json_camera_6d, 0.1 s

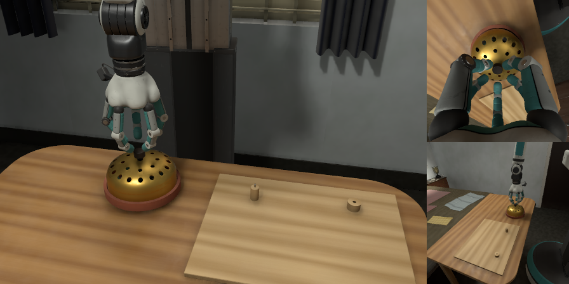R -156 -5 875, 0 86 51, 99 7 -13, 40, tips 0 -29 146, 26 -8 146, 16 22 146, -17 22 146, -26 -9 146. Camera 570, -1 -86 -51
{"arm": {"position": [-0.156, -0.005, 0.875], "rotation": [0.152, -0.503, 0.851, 0.988, 0.074, -0.133], "gripper": 0.040, "thumb": [0.000, -0.029, 0.146], "index": [0.026, -0.008, 0.146], "middle": [0.016, 0.022, 0.146], "ring": [-0.017, 0.022, 0.146], "little": [-0.026, -0.009, 0.146]}}

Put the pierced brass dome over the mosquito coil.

{"arm": {"position": [-0.153, -0.037, 0.875], "rotation": [0.152, -0.506, 0.849, 0.988, 0.074, -0.132], "gripper": 0.058, "thumb": [0.000, -0.038, 0.147], "index": [0.035, -0.012, 0.146], "middle": [0.022, 0.030, 0.147], "ring": [-0.022, 0.031, 0.147], "little": [-0.036, -0.012, 0.147]}}
